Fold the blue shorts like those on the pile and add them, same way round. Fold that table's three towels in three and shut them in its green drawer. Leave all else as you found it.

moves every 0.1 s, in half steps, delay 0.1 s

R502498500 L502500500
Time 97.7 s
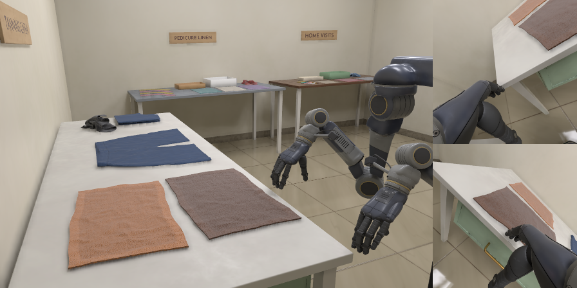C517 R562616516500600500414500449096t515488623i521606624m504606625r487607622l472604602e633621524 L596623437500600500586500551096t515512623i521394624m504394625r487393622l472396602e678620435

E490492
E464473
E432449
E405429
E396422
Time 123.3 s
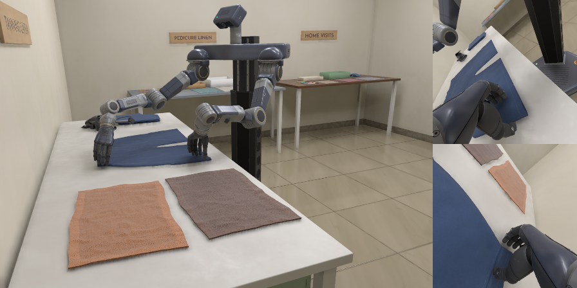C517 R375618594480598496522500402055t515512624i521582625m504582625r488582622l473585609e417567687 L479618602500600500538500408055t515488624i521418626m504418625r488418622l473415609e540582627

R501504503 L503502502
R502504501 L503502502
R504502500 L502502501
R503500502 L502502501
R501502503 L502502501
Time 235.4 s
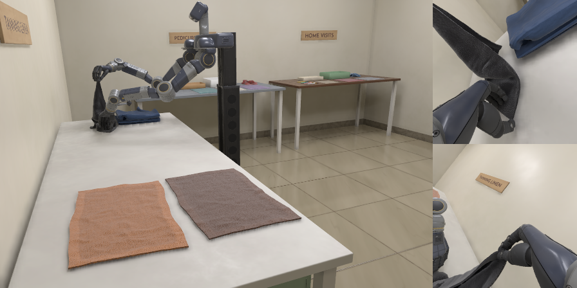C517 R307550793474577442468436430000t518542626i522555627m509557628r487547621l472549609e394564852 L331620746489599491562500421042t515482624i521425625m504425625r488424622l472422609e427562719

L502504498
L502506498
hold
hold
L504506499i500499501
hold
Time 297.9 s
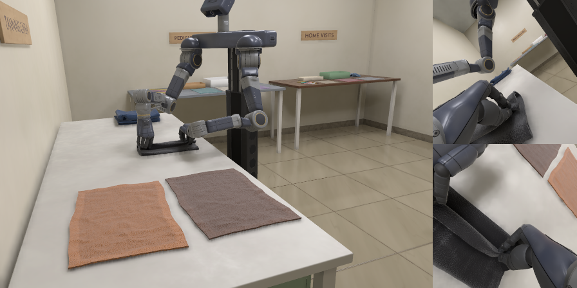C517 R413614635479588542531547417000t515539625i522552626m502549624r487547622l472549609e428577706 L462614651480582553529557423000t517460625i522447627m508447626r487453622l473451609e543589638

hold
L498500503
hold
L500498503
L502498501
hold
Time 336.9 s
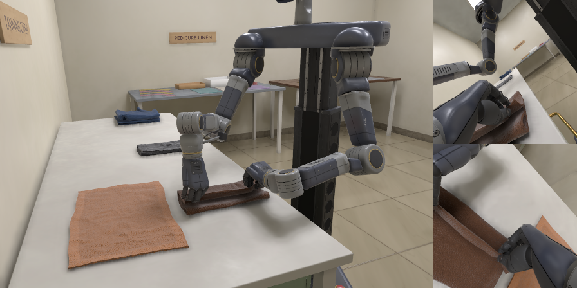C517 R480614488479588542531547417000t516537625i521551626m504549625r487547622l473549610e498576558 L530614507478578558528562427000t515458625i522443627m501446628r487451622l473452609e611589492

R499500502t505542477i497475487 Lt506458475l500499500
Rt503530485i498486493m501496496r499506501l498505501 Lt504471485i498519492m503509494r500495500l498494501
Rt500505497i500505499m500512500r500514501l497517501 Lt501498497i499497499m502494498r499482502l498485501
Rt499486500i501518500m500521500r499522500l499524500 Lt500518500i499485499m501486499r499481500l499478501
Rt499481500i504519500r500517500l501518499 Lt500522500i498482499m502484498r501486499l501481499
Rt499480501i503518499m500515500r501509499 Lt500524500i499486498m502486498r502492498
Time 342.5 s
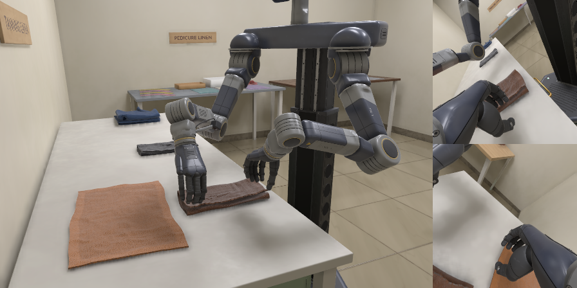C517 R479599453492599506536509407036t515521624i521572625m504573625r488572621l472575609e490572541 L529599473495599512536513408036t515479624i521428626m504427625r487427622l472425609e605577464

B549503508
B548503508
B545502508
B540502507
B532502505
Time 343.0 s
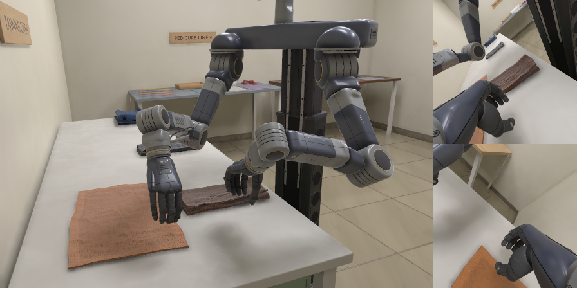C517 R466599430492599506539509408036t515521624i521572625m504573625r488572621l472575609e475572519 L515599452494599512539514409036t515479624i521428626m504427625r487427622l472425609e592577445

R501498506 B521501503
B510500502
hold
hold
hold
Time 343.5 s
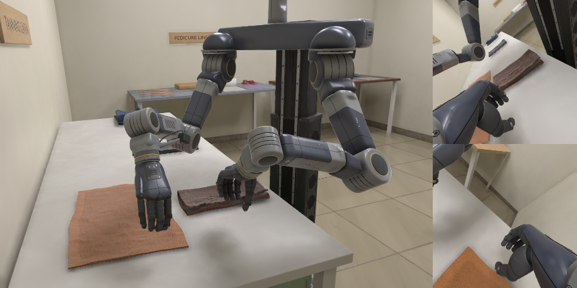C517 R463599425491599506540509409036t515521624i521572625m504573625r488572621l472575609e471573515 L513599448494599512540513409036t515479624i521428626m504427625r487427622l472425609e589577441

hold
hold
hold
hold
hold
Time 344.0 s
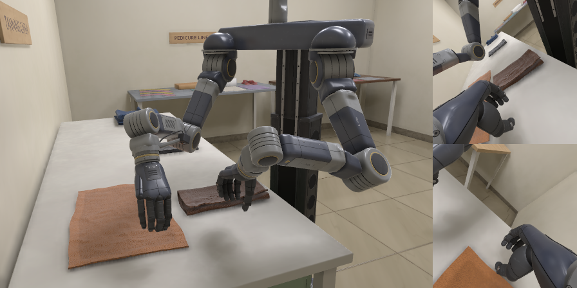C517 R463599425492599506540509409036t515521624i521572625m504573625r488572621l472575609e471572514 L512599447494599512540514409036t515479624i521428626m504427625r487427622l472425609e589577441

hold
R486498501 L486498498
R467496499497500500500 L470496493498502499500
R449494496496502502500 L452494488494502498500
R437494497495502503500 L441494487494502498500
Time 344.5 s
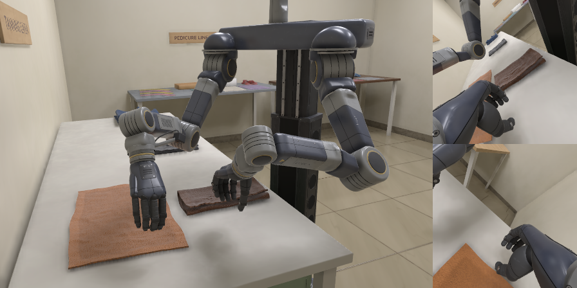C517 R456599424491599505539508408036t515521624i521572625m504573625r488572621l472575609e469570514 L506599446495599511539512409036t515479624i521428626m504427625r487427622l472425609e584574437

R432492497495502503500 L435494487494502498500
R432494497495502503500 L435492484493502499500
R433492496493502502500 L435492484493502499500
R431492495493502502500 L436492486496502499500
R433494496495502503500 L436492486496502499500
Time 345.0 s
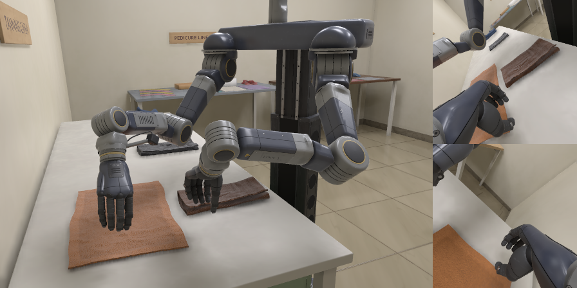C517 R437597422489599500537504407036t515521624i521572625m504573625r488572621l472575609e462564512 L488597441498600506537506407036t515479624i521428626m504427625r487427622l472425609e567565431

R433494496495502503500 L438494484493502499500e435456487
R433492496493502505500 L436494483493502499500
R436492496493502505500 L438492484494502498500
R447494497496502502500 L451492490496502499500
R464494499496502502500 L467494493
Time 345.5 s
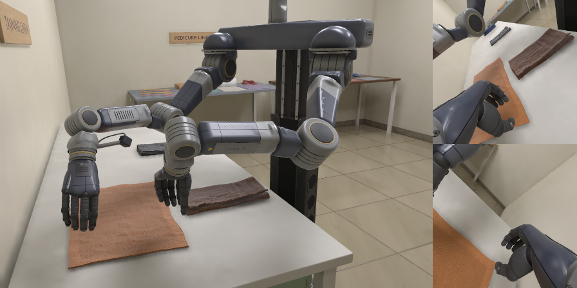C517 R419596420486599496536501407036t515521624i521572625m504573625r488572621l472575609e456554509 L471596436500600501535501406036t515479624i521428626m504427625r487427622l472425609e550554430

R484496500 L484498497497500500500
L497498500
hold
hold
hold
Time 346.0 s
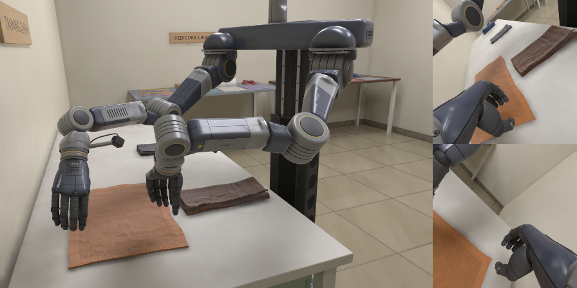C517 R417596420485599494535500406036t515521624i521572625m504573625r488572621l472575609e455552509 L469596435500600500535500406036t515479624i521428626m504427625r487427622l472425609e547552430

hold
L503500500
R505498504
hold
L503498503
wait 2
R503502503 L502504501
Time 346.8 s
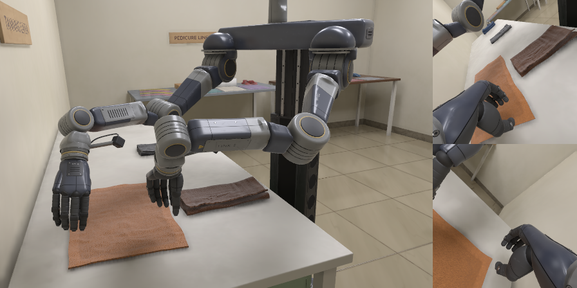C517 R417596420485599494535500406036t515521624i521572625m504573625r488572621l472575609e456553509 L469596435500600500535500406036t515479624i521428626m504427625r487427622l472425609e548552430

R503514503e498510496 L502516501e497514500
R503532503e498526496 L502532501e498530499
R502546501e498534496 L502544501e497540500
R502548501e501534496 L502548501e496542502
R502542504e501534496 L503542503e496540502
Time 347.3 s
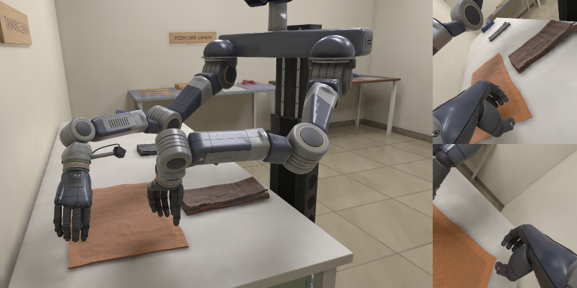C517 R417606420485599494535500406036t515521624i521572625m504573625r488572621l472575609e456561509 L469605435500600500535500406036t515479624i521428626m504427625r487427622l472425609e548561430

R502532504e500532497 L503534503e497536500
R503520503e497528497 L502522501e497530497
hold
hold
hold
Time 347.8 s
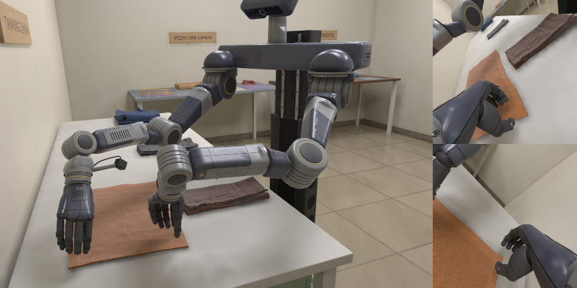C517 R417610420485599494535500406036t515521624i521572625m504573625r488572621l472575609e455567509 L469610435500600500535500406036t515479624i521428626m504427625r487427622l472425609e548567430

hold
hold
R500518503 L502518504
R499536504 L502536507
R502544504 L502544507
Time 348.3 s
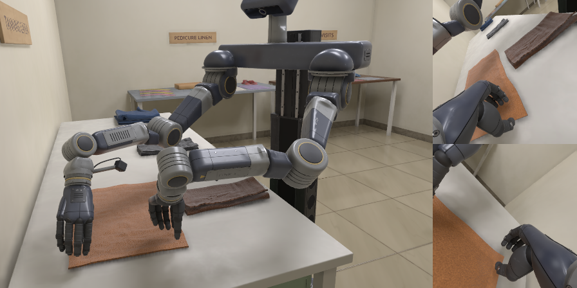C517 R417615420486599494535500406036t515521624i521572625m504573625r488572621l472575609e456568509 L469615436500600500535500406036t515479624i521428626m504427625r487427622l472425609e548569431

R503540503 L500540503
R503524503 L502524501
L502506501
hold
hold
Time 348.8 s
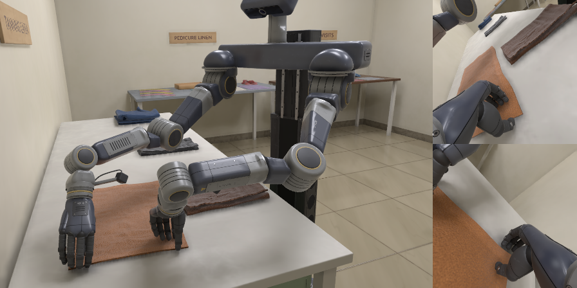C517 R417620420485599494535500406036t515521624i521572625m504573625r488572621l472575609e456568509 L469620436500600500535500406036t515479624i521428626m504427625r487427622l472425609e548571432

hold
R500502503 L502500501
R500504503 L502502501
R503504503
R503504503
R502504504 L502502501
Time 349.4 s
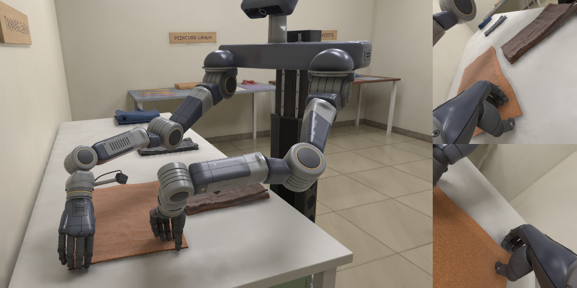C517 R416621420485599494535500406037t515521624i521572625m504573625r488572621l472575609e456567508 L469620436500600500535500406036t515479624i521428626m504427625r487427622l472425609e547571432

R502506504 L502504501i500500499
Rt499500501
hold
Li501500500
R502508504t499501500 L502502501
hold
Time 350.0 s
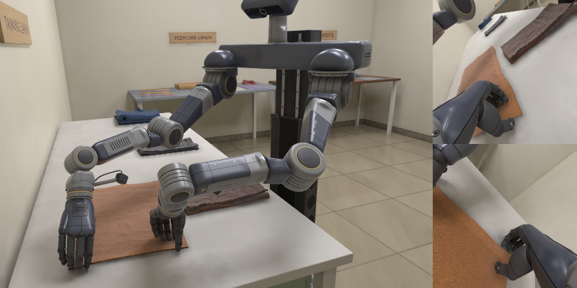C517 R416621420485599494535500406036t515521625i521572625m504573625r488572621l472575609e456567508 L469621436500600500535500406036t515479624i521428625m504428625r487427622l472425609e547571432

L502504501
Lm500500501
Li500500501
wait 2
Rt500505500i500497500m500496500r500496500l501495500 Lt500496500i500504500m500504500r500505500l500504500
R500506506t500506500i500496500 L502502504i500506500m500505500l500505500
R499506510m500495500r500496500l500495500 L500502506t500496500m500505500r500505500l500505500
R499508510t500506499i500496500m500495500r500496500l500495500 L500504506t500496500i500506500m500505500r500505500l500505500
R499508510t500505499i500496500r500496500l500495500 L500504506i500506500m500505500r500505500l500505500
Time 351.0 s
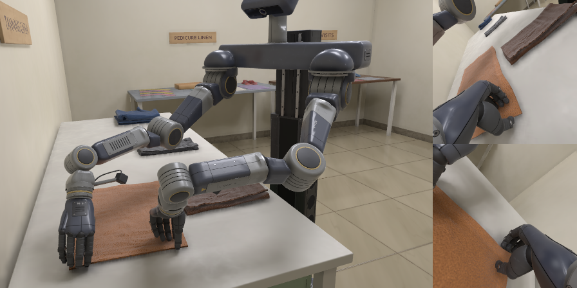C517 R416621420485599494535500406028t515525625i521568625m504568625r488568621l472570609e456568509 L469621437500600500535500406027t516475624i521433626m504433625r487433622l472430609e547571433

R499506510t500505500m500495500r500496500l500495500 L500504506t499496500i500506500m500505500r500505500l500505500
R501506508i500496500m500495500r500496500l500495500 L500504506t499496500i500506500m500505500r500505500l500505500
R501506508i500496500r500496500l500495500 L500504506t500496500i500507500m500505500r500505500l500506500
R499506510t500504500i500496500m500495500r500496500l500495500 L500504506t500496500i500507499m500505500r500505500l500506500
R499508510t500504500i500496500m500495500r500496500l500495500 L500504506t500496500i500507499m500505500r500506500l500506500
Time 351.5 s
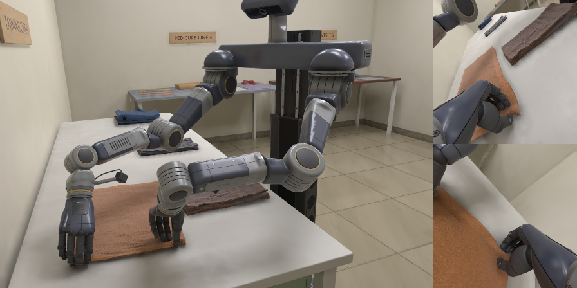C517 R415621422485599494535500406016t515531624i521563625m504561625r488562621l472562609e456570510 L468621438500600500535500406014t515470624i521441626m504441625r487441622l472438609e547571433

R499508510t500504500i500496500m500495500r500496500l500495500 L500506506t500496500i500507499m500505500r500506500l501506500
R499508510t500504500i500496500m500495500r500496500l500495500 L500504506t500495500i500505500m500505500r500506500l501506500
R499506510t500503500i500496500m500495500r500495500l500495500 L500504506t500495500i500505500m500505500r500506500l500506500
Rt500503500i500495500m500495500r500495500l500495500 L502506504t500494500i500505499m500505500r500506500l500506500
Rt500503501i500495500m500495500r500495500l501494500 Lt500498500i500505499m500506500
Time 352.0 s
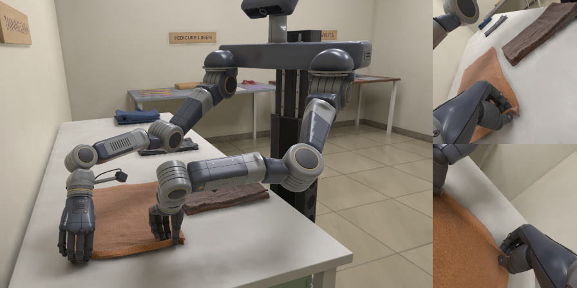C517 R415621423485599494535500406004t515537624i521558626m504554626r488556621l472554609e456571511 L468621440500600500535500406004t515467625i521449626m504447626r487449622l472448610e547572433

R500508506i500494500m500494500r500495500 Lt500498499m500506499
R500508506t500506500i500493499m500493499r500495500 Lt501480493i499510496m500505497
Rt500502499i500492498m500497498r500495500 L503506500t504463484i498517492m501509494
Rt501512496i499492497m501494497 Lt506452474i497523487m501512492
Rt503529488i498484493m501490494 Li497523488
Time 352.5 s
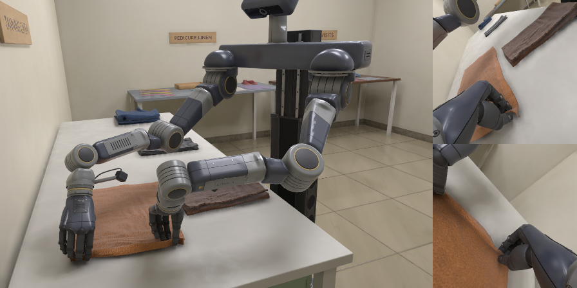C517 R415620423485599494535499406002t514536626i522554627m504552627r487548622l473549609e456571511 L468621440500600500535500406001t515466625i521451625m504449626r487453622l472451609e547572433

Rt506542478i497476489m501486493
Rt507546474i498473487m501484492 Li497525487
Rm501484491
Lm497512493
R500508506 L503504503
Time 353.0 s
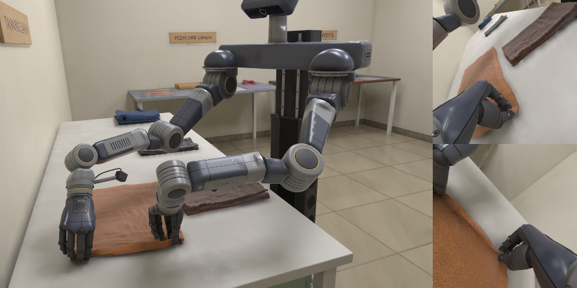C517 R415621423485599494535499406000t514538625i521554627m505552627r487547622l473549609e456571512 L468621440500600500535500406000t516465625i522450626m509449626r487452622l472451609e547572433

R500500506 L503496503
R499488507 L505484504
R499470510 L502468507
R498456512502502501500 L501458511
R497454516 L501456514
R495454519500500500500 L500456516
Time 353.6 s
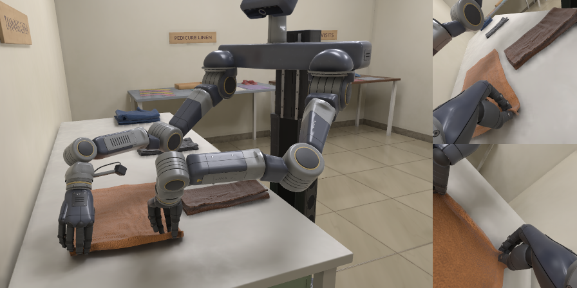C517 R415614425485599495535501406000t514539625i521554627m505553627r488547622l473549609e455572513 L467614441500600500535500406000t516465625i522450626m509449626r487452622l472451609e547570432

R493458523497500497500 L496458520498500499500
R491458526496500499500 L492462528497500497500
R489462532496500499500 L491464532
R488464537494500498500 L492468535496500499500
R488472539493500496500 L490474536494500498500
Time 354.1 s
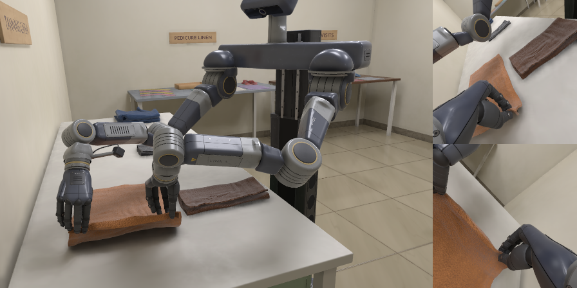C517 R413604432487599492535497406000t514539625i521554627m505553627r488547622l473549609e453574517 L465603447501600498535498406000t516465625i522450626m509449626r487452622l472451609e544567432

R485476540490500497500 L489478538494500498500e482482503
R485478542488500495500 L489480541493500496500
R485480545487500494500 L488482542491500498500
R483484548485500496500 L488486545491500498500
R483488548487500497500 L487490547490500497500
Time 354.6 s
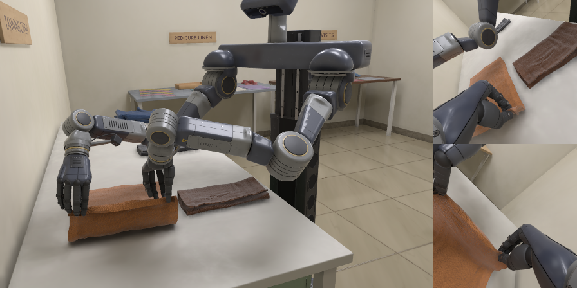C517 R409598442491598481535486407000t514539625i521555627m505553627r488547622l473549609e452580525 L462598458504600491535490407000t516465625i522450626m509449626r487452622l472451609e538563434

R484492547487500494500 L487494547490500497500
R484498547487500494500 L485500545493500496500
R484502547485502496500 L485504545493500496500
R484506547485500496500 L488508545490500497500
R484510547485500496500 L488510545490500497500
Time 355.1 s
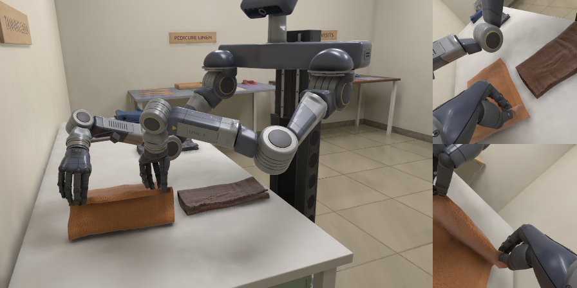C517 R405598454495595469533472410000t514539625i521555627m505553627r488547622l473549609e453586532 L457597470507598482534481408000t516465625i522450625m508449625r487452622l472451609e531561439

R484512547485500496500 L487514544491500498500
R484516544485500496500 L488516542491500498500
R486518541485500496500 L491520539490500497500e476490522
R488524539484500494500 L490526536490500497500
R488528537484500494500 L490530536490500497500
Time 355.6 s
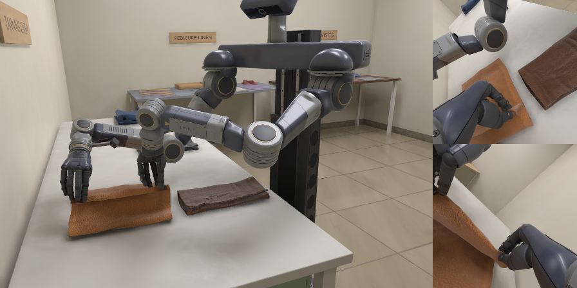C517 R401602465500590456532459415000t515539625i521555627m505553627r488547622l473549609e455590538 L453602480511596473533471410000t516465625i521450625m508449625r487452622l472451609e524559446

R490532533484502494500 L493534533490500497500
R492536528484502494500 L495536527490500497500
R493540523484500494500 L496540520490500497500
R496540517484500494500m500482490 L497542516490500497500
R498534512485500496500 L501536511490500497500
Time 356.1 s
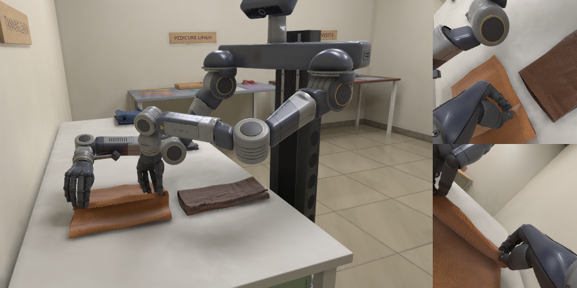C517 R398612472505582443529444422000t514540625i521555627m505554628r488547622l473549609e457593542 L451611487514592464532462413000t516465625i521450625m508449625r487452622l472451609e519560454

R499524507490500497500 L503528505493500499500
R502512504 L503516503
hold
L504500501498500499500
hold
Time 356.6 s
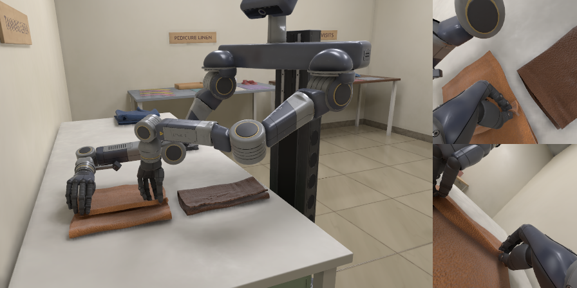C517 R398617473507578438528439426000t514540625i521556627m505554628r488547622l473549609e457593542 L451616489515591461532458415000t516465625i521450625m508449625r487452622l472451609e519561455

L503500500500500500500
Rm500482490 Lt505456476
Rt504530484i499482492m499491493r499506501l498506501 Lt503468485i498511495m496505496r500495500l498494501
Rt502503497i500501498m499508499r500513501l498517501 Lt500493496i500493500m497491500r500486500l498486501
Rt500484500i499515499m500516498r499523501l498522500 Lt499513500i500480500m498483500r500478500l499479500
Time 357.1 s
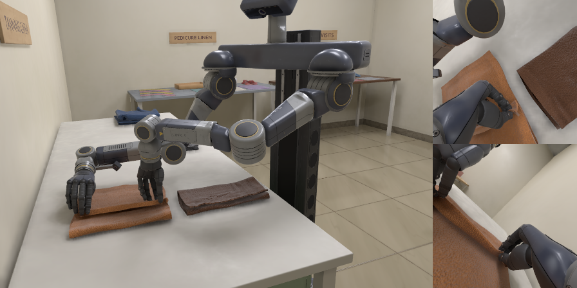C517 R398617473507578438528439426000t514540624i524555627m504555627r487550622l472552610e457593542 L451616488515591460531458415001t516464625i521449626m506448625r487449622l471448610e519561456

Rt501479501i498517499r500517500l501520499 Lt500517500i500480500m499486500r500483500l501483500
Rt501478501i498517499m501514499r501509499 Lt499519501i500482499m498484500r501491499l501490499
Rt500490500i499507499m500506499r501506499 L503498500t500508500i500493499m499492500r500495499l501493499
Rt500498500i499502500 Lt500501500l501496499
Ri500499500 Li500501500r500497500
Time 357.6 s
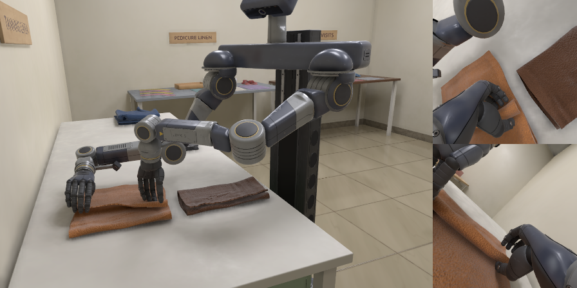C517 R398617473507578438528439426038t515521624i521574625m504573625r488570622l472574609e457593542 L451616488515591460531458415038t515480624i521427625m504427625r487429621l472427609e519561456

Lm500501500
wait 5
Rt500500499
hold
hold
hold
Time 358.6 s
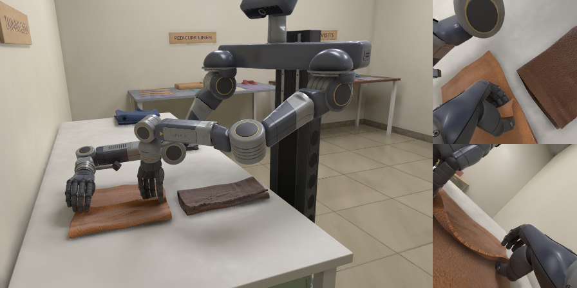C517 R398617473507578438528439426036t515522624i521573625m504573625r488573622l472575609e457593542 L451616488515591460532458415036t515479624i521428625m504428625r488427621l473425609e519561456

hold
Rt500500501
hold
R503496497
hold
R503498500
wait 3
R502496501 L505496497506500502500
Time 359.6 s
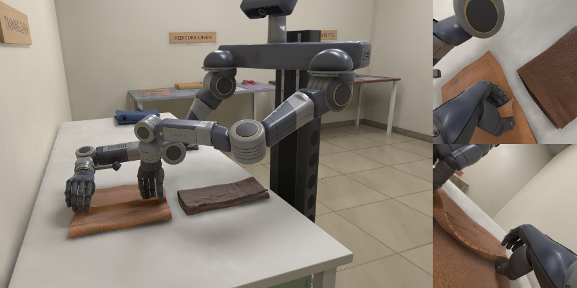C517 R398617473507578438528439426036t515522625i521573625m504573625r488573622l472575609e457593542 L451616488515591460532458415036t515479624i521428625m504428625r488427621l473425609e519561456

R502494501 L506494492513500506500
R500490506 L510494488524500509500
R499488510502500501500 L512494486529500512500
R500486513503500503500 L509496489529498512500
R497488516503500503500 L508500494528500510500e534526479
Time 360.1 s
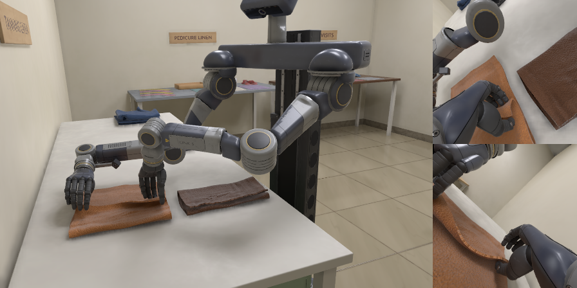C517 R397615475506579439528440425036t515522625i521573625m504573625r488573622l472575609e456593543 L452615486507598481535479409036t515479624i521428625m504428625r488427621l473425609e527568448

R495488522507500504500 L505504497527500512500e530526483
R494486526510500503500 L504508498525500511500
R493486523510500503500 L503506503518500507500
R495488519509500505500 L502502507510500503500
R496488517509500505500 L499502517
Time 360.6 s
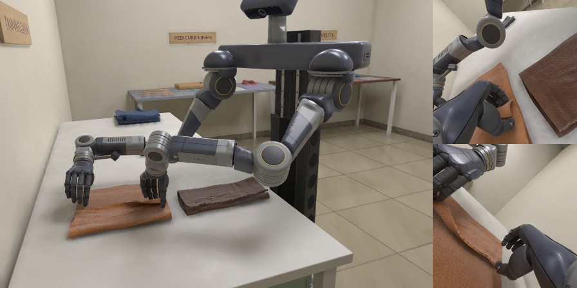C517 R395612481503584446530447420036t515522625i521573625m504573625r488573622l472575609e455592545 L452617487500600500535500406036t515479624i521428625m504428625r488427621l473425609e533574446

R497488516509500502500 L495502525
R497488516509500502500 L493500530
R497490516509500505500 L490498533
R497490516509500505500 L490498533
R497490516510500503500 L490498531
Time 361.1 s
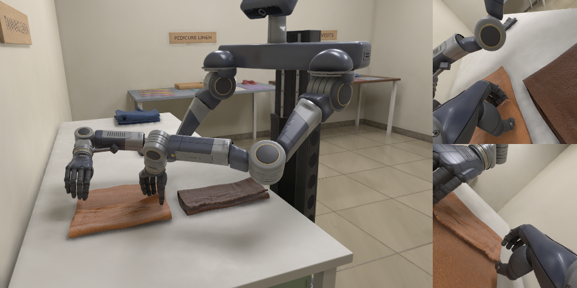C517 R393610486501588453531455416036t515522625i521573625m504573625r488573622l472575609e453591546 L449617495500600500535500406036t515479624i521428625m504428625r488427621l473425609e529573450

R496490517512500505500 L491498529
R496490520512500505500 L492498528
R496490520512500505500 L492498528
R495490522512500505500 L492498528
R493490523512500505500 L494498526
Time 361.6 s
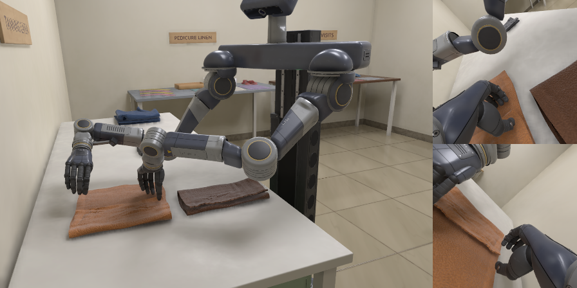C517 R391608491497593463533466412036t515522625i521573625m504573625r488573622l472575609e451590547 L446617503500600500535500406036t515479624i521428625m504428625r488427621l473425609e525572455

R493492523512500505500 L494498526
R497492519510500503500 L495498522
R498494514506500502500 L497498516
hold
R502498501502500501500 L503498503
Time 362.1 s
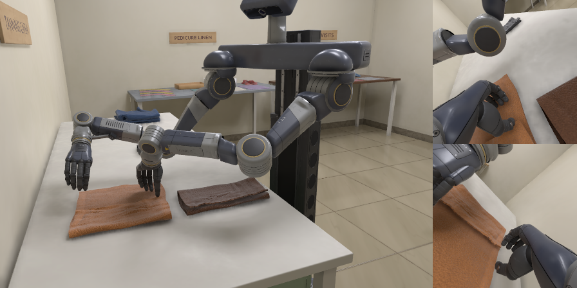C517 R389607496494595470534473410036t515522625i521573625m504573625r488573622l472575609e450589549 L444617508500600500535500406036t515479624i521428625m504428625r488427621l473425609e523571457

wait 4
L503498500
hold
hold
R504498514504498501500 L499490510
R504500527509498502500 L496482520e486484507
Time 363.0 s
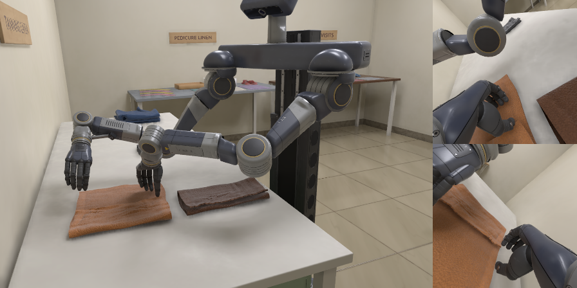C517 R389607497494596471534475409036t515522625i521573625m504573625r488573622l472575609e449588549 L444616509500600500535500406036t515479624i521428625m504428625r488427621l473425609e523571458

R501500540512500505500 L490476533e480478514
R500502550515500504500 L486474541
R496502551515500504500 L486478548
R491502545515500504500 L486486548
R489504541513500506500 L486492548
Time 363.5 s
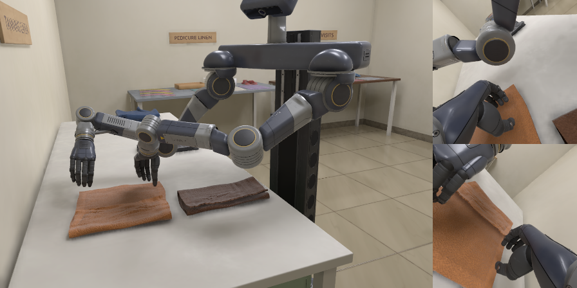C517 R388608509490598482535487407036t515522625i521573625m504573625r488573622l472575609e449589553 L441611519500600500535500406036t515479624i521428625m504428625r488427621l473425609e518567462

R490506536512500505500 L484494550
R490506533510500503500 L483496551
R490506533510500503500 L486496551
R494506526507500504500 L488496542502500501500
R497504516506500502500 L493498530
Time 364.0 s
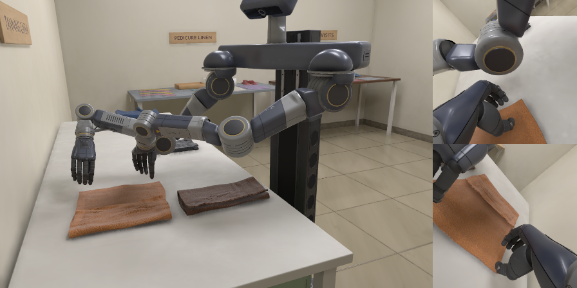C517 R384610519487599493536498407036t515522625i521573625m504573625r488573622l472575609e447587557 L435610533500600500535500406036t515479624i521428625m504428625r488427621l473425609e512562476

R499502507 L497498516
hold
hold
hold
R504516495 L512518495
R505534491500500503500 L519536490
